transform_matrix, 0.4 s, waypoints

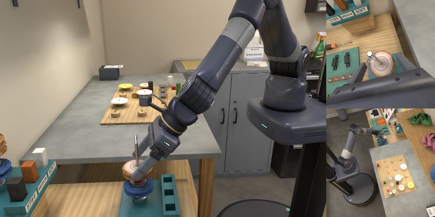R 638 302 945, 64 -4 -77, -6 -100 1, 88. Base. Camera 653 862 1302, -14 -92 -36, -99 15 -2
matrix: 0.765 -0.062 0.641 0.638 -0.044 -0.998 -0.044 0.302 0.643 0.005 -0.766 0.945; gripper: 0.088
base: 0.000 0.000 0.000

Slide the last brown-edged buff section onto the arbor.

matrix: 0.764 -0.078 0.640 0.602 -0.055 -0.997 -0.056 0.285 0.642 0.007 -0.766 0.987; gripper: 0.092
